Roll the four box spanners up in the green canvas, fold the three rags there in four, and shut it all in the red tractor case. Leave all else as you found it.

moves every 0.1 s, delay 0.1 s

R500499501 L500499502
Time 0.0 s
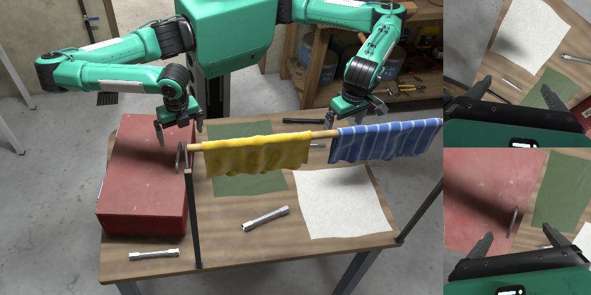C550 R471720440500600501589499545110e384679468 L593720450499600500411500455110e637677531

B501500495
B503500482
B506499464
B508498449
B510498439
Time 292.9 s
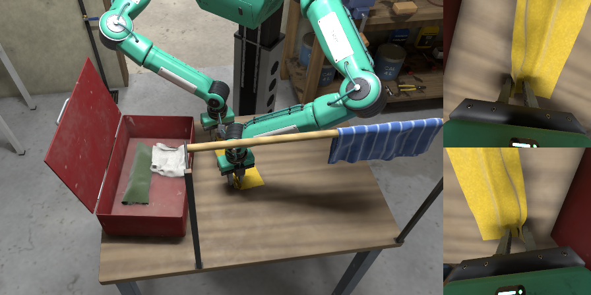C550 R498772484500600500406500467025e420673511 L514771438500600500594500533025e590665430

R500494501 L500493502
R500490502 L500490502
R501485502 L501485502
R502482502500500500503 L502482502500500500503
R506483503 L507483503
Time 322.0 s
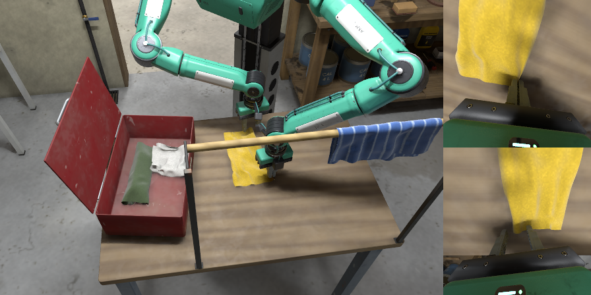C550 R529773498500600500405500468042e441693515 L544771445500600500595500532002e615657439

hold
R500500501
hold
hold
R500499501500500500494
hold
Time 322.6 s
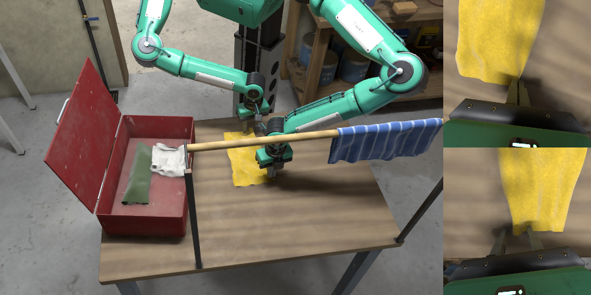C550 R529774498500600500405500468041e441693515 L544771445500600500595500532002e615657439

hold
hold
R499500501500500500494
hold
hold
R500499502
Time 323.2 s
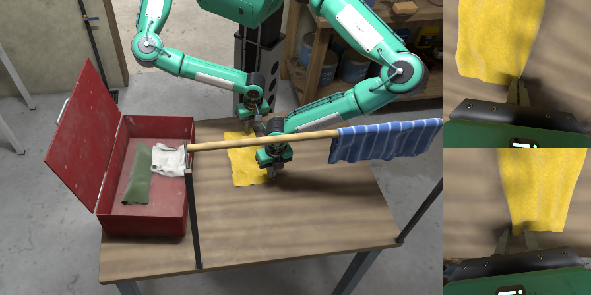C550 R529774498500600500405500469030e441693515 L544771445500600500595500532002e615657439

R500499502500500500494
hold
hold
hold
R500499501500500500493
hold
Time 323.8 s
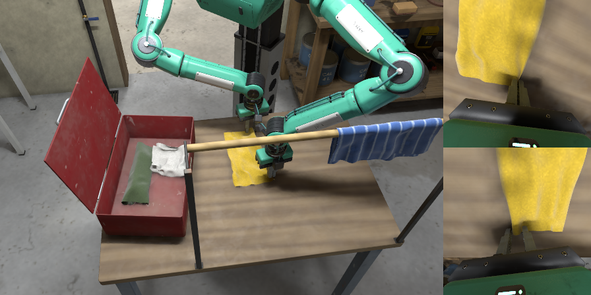C550 R529774498500600500405500469017e441693515 L544771445500600500595500532002e615657439

hold
hold
R500499501499500500494
hold
R500499501500500500500
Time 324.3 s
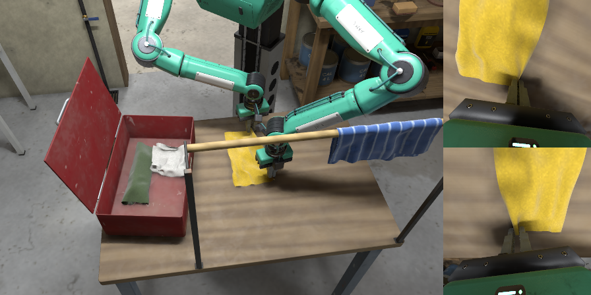C550 R529774498500600500405500469011e441693515 L544771445500600500595500532002e615657439

hold
R499500501500500500496
hold
hold
R500499502
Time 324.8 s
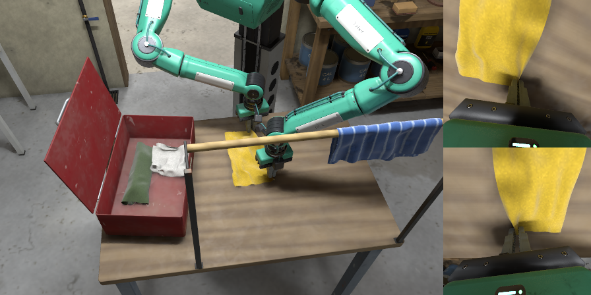C550 R529774498500600500405500469009e441693515 L544771445500600500595500532002e615657439

R500499502500500500497
hold
R500500501500500500497
hold
hold
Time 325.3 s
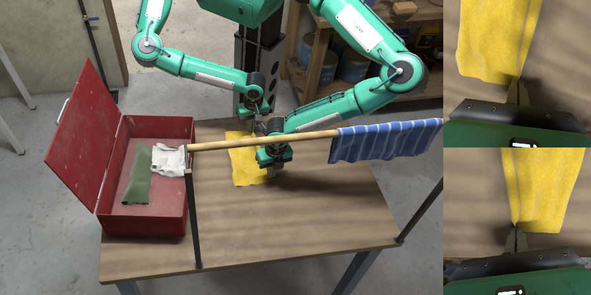C550 R529774498500600500405500468002e441693515 L544771445500600500595500532002e615657439

hold
R499497501 L499496501
R498493501 L498493500
R497487500 L497489500
R496483500 L496486501
R495480501 L495484501
R495479501 L495483500
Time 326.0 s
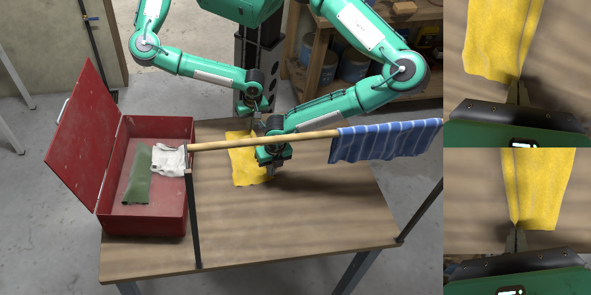C550 R528769497500600500405500469002e439691514 L543767445500600500595500532002e616655439

R495479500 L494482499
R494479500 L494481500
R493477499 L493479500
R491475499 L492476499
R490474499500501500500 L491475499500501499500
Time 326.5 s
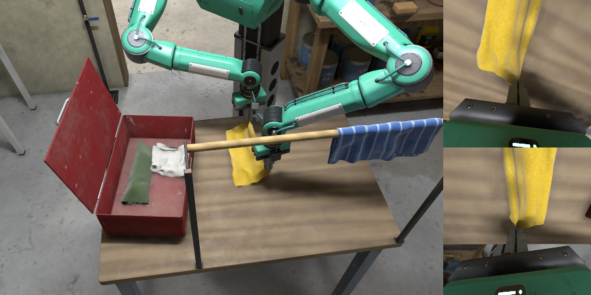C550 R525758497500600500405500469002e435686512 L540758444500600500595500531002e618652440

R490474499 L490474499
R490474499 L489473498
R490474499 L489473498
R490474499 L489473499
R490473499 L489473498e497490496
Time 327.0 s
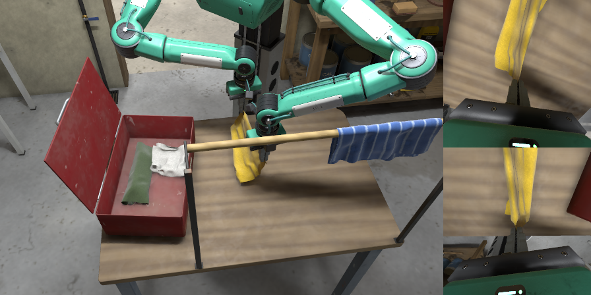C550 R520745495500600500405500469002e429679510 L535745442500600500595500530002e618649439

R489473499500501501500 L490473499500501500500
R490474499 L490473499
R492474499500501500500 L491473499500501500500
R493473500500502500500 L491473499500502500500
R493473500 L491472499500502500500
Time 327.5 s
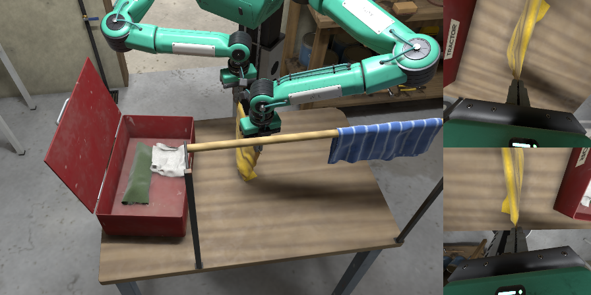C550 R515731494500600500404500471002e424672509 L530731441500600500596500529002e617644438

R495473500500502500500 L491472499500502500500
R495473500500503500500 L491472499500502500500
R495473500500503500500 L491473500500503500500
R495474501500502500500 L492474499
R495475500500502500500 L493475499500502500500e495491497
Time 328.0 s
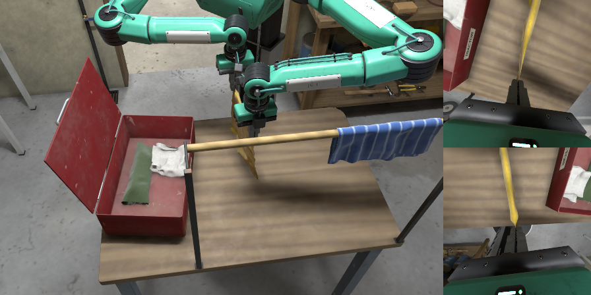C550 R512716493500600500403500475002e421665508 L525716440500600500597500525002e615641437

R496481501 L494480500e495492497
R498488501 L496487501e495494497
R499495502 L498494501500501500500e496499499
R500497501500501500500
hold
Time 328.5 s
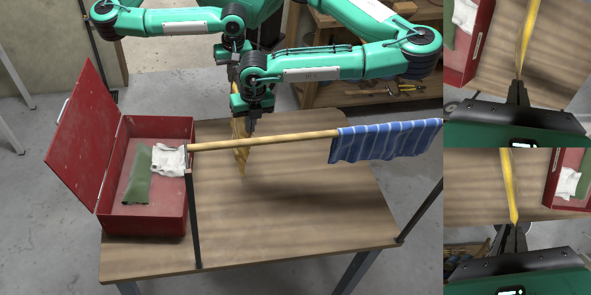C550 R510708492500600500403500477002e419661508 L522708439500600500597500523002e614638436

hold
hold
R499499502
hold
R499499502
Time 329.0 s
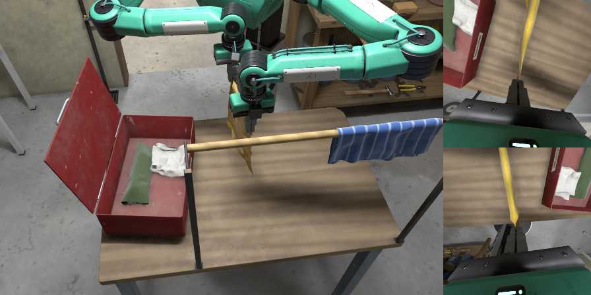C550 R510708492500600500403500477002e419661508 L522708439500600500597500523002e614638436

hold
R499499502
hold
hold
hold
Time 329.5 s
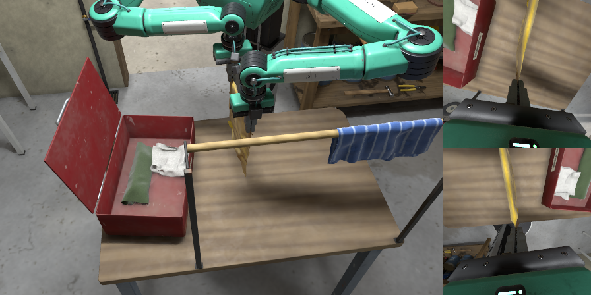C550 R510708492500600500403500477002e419661508 L522708439500600501597500523002e614638436

hold
hold
hold
hold
hold
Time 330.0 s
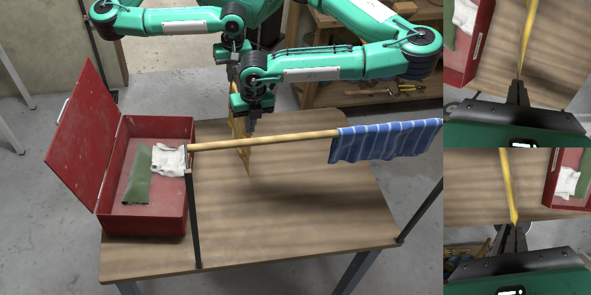C550 R510708492500600500403500477002e419661508 L522708439500600501597500523002e614638436

hold
hold
R499496502 L499495501
R499492502 L498491501
R498485502 L497484502
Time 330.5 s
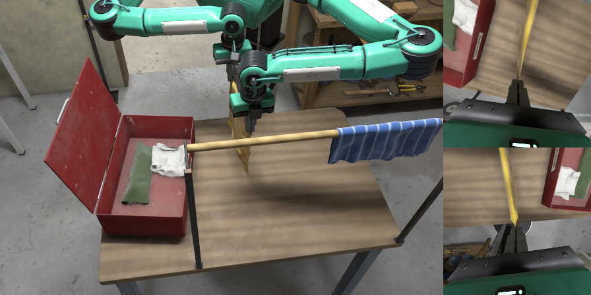C550 R510707492500600500403500477002e419661508 L522708439500600501597500523002e614637436

R497478502 L496478501499501500500
R497472501500501500500e497468495 L495471501
R497469502e496461495 L495468501500501499500
R497467502500501500500e498470497 L495466501500501499500
R496468502500502500500e497471499 L494468501500502500500
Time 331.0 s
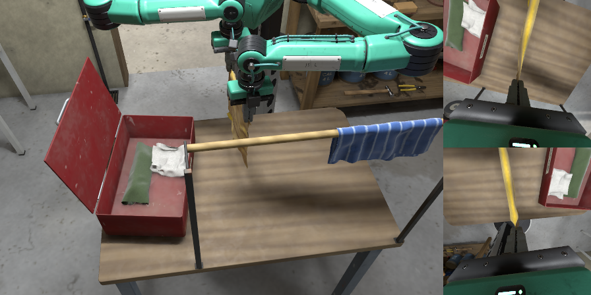C550 R508696492500600500402500478002e418649506 L520695438500600500598500522002e613634435

R493471500e494466501 L490470499
R490474498500502500500e492473503 L487474497500502500500
R486480495501503500500 L480480494500503500500
R481486491500504500500 L473486490500504500500
R476492488500505500500 L468492488500504500500
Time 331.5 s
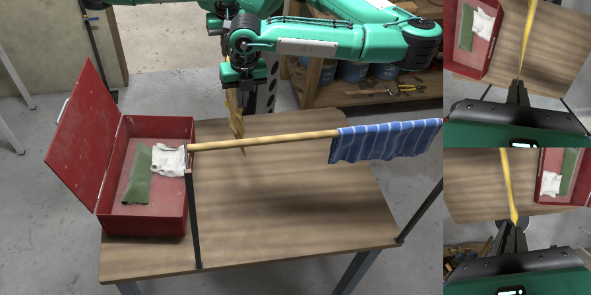C550 R504681491500600500402500482002e414636507 L514681436500600500598500518002e607629432

R474495487500505500500 L465494486499505500500
R473496487500505500500 L464496485499505500500e465493489
R474496487500505500500 L464496486499505500500
R474497489500505500500 L465496488499505500500
R474498490499505501500 L465497489500505500500
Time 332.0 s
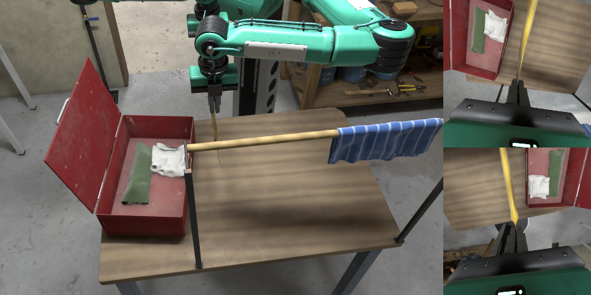C550 R491679483500600501400500491002e404635513 L496679428500600500600500510002e589626426

R474499492499505501500 L465499491500505501500
R475500494500505500500 L465500494499505501500
R476503495500504500500 L467502495499504500500
R478506496500504500500 L471505496499504500500
R484511495500503500500 L478511495
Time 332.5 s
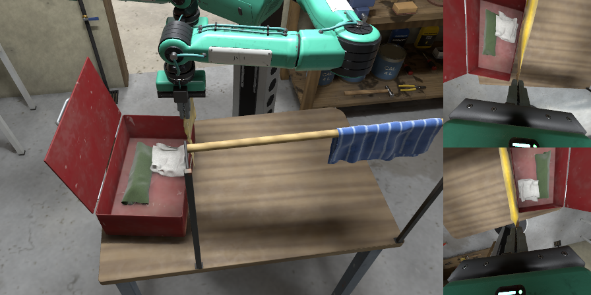C550 R477679478500600500400500499002e396635520 L478679423501600500600499501002e570626423

R490516493500502500500 L485516493500502501500e484506499
R495522492 L493522492
R497526492 L498525491
R499527491 L499527491499500500500
R499525490 L499526491
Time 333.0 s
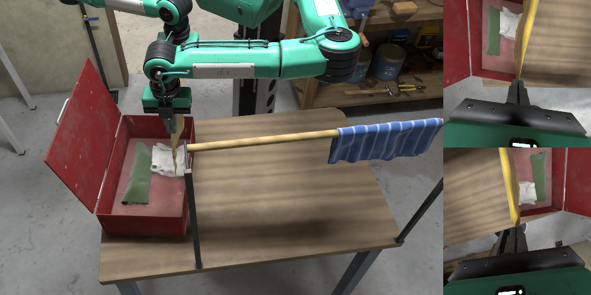C550 R472689473500600501400500502002e394641522 L470689418500600501600500498002e563630422

R499524490 L499525490
R500523490 L500523489
R501521489 L500521489e495509500
R501520490 L501519490e495507500
R500518492 L500518492
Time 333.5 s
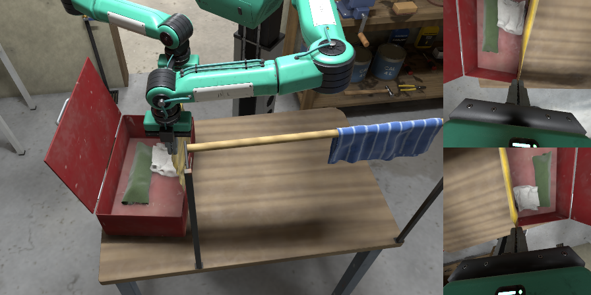C550 R472703467500600501400500502002e396648520 L470703412500600500600500498002e562636422

R500516494 L500516494
R500513497 L499513497
R499512500 L500511500
R498511501 L498510501
R496511502 L496510501
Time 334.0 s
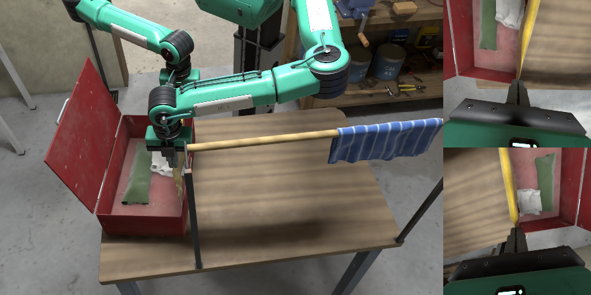C550 R472711464500600501400500502002e398653519 L470711408500600500600500498002e561640422

R494510502 L494511502
R492510502 L492510502
R491511502 L491510502
R489511502 L490511502
R488512502 L489512502
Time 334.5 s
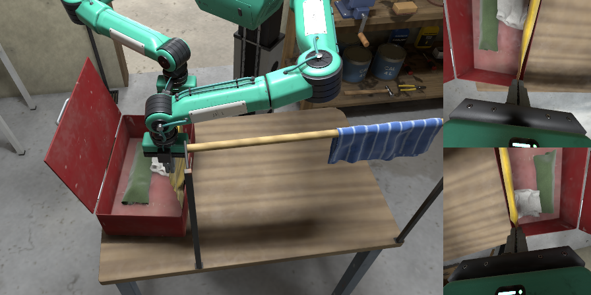C550 R468718464500600501400500502002e397656521 L467717409500600500600500498002e557643422

R488512502 L487512502
R488513502 L487512501
R487513501499501500500 L488513502e481505503
R487513501 L488513502e483507504
R488512502 L488511502e484509504
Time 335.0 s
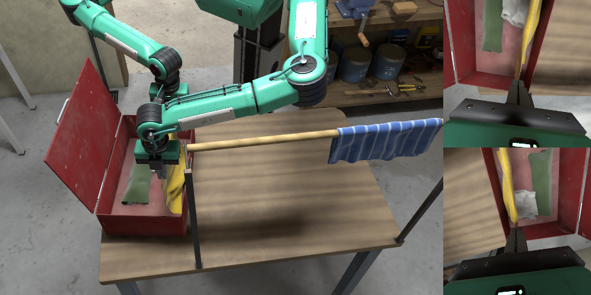C550 R462725464500600500400500503002e393659525 L461725409500600500600500498002e550647424

R493507502 L493507502e490507503
Le493501501
hold
R501499502
hold
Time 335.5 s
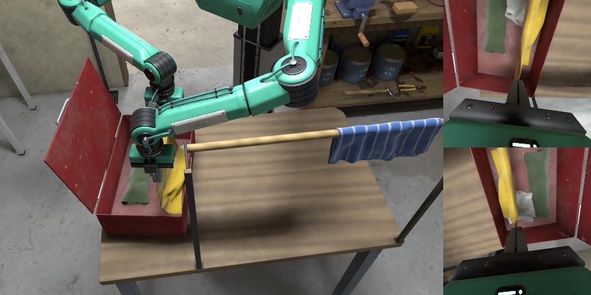C550 R459728464500600500400500503002e392660527 L457728409500600500600500498002e546648424

hold
hold
hold
hold
R495505501 L495505502
R490511501 L490511502
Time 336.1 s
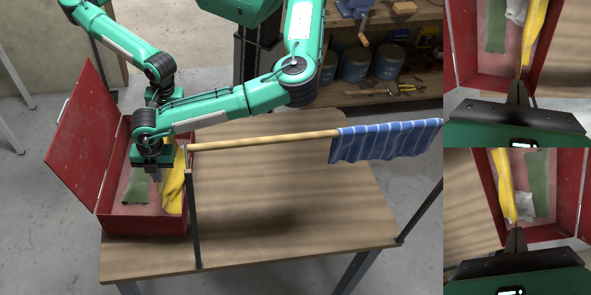C550 R459728464500600500400500503002e392660527 L457728409500600500600500498002e546648424

R487513502 L487513502
R487512502 L487512501
R488512502 L489511502
R490512502 L490511502
R491511501 L490511501
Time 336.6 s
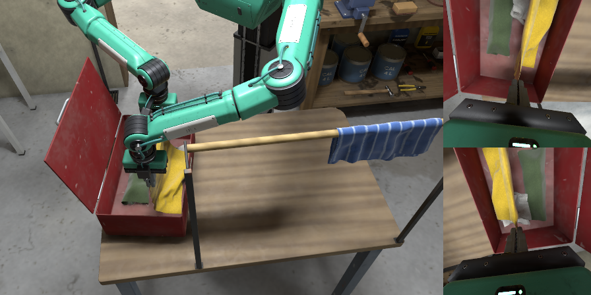C550 R452735464500600500400500503002e390663530 L451735409500600500600500498002e539653426

R490511501 L490511501
R489512501 L490511501
R489512502 L489511502
R489511502 L489511502
R490511501 L490511502
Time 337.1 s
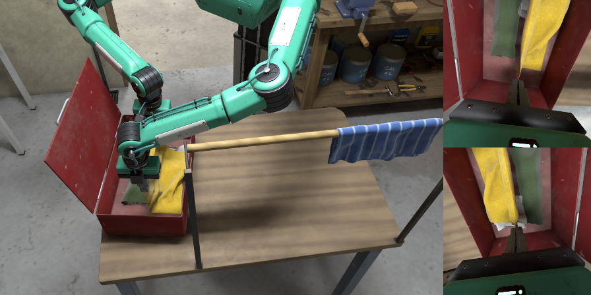C550 R447742464500600500400500503002e388666533 L446742409500600500600500498002e532657429

R490510501 L491510502
R491510501 L491509502
R493508501 L493507501
R495505501 L495505501
R498502501 L498503501
